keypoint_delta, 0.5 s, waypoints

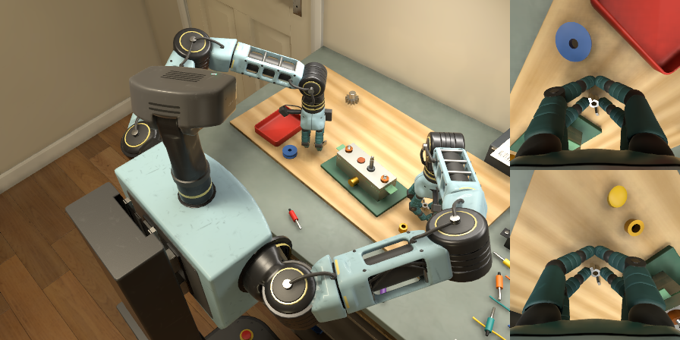R 330 995 720, -1 100 0, -98 -1 19, 0, tips 19 -7 131, 19 6 130, -19 15 131, -19 -13 131. L 76 995 975, 0 100 0, 19 0 98, 0, tips 19 7 130, 19 -7 130, -19 -15 131, -19 13 131. Base. Camera 1033, -7 75 66, 100 9 0

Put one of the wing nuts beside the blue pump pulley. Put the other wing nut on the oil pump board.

R499510500513500498491500502t500491501i500509501m500503500r500496500 L499510501502501510499501489t500509501i500491501m500497500r500504500 B500500500
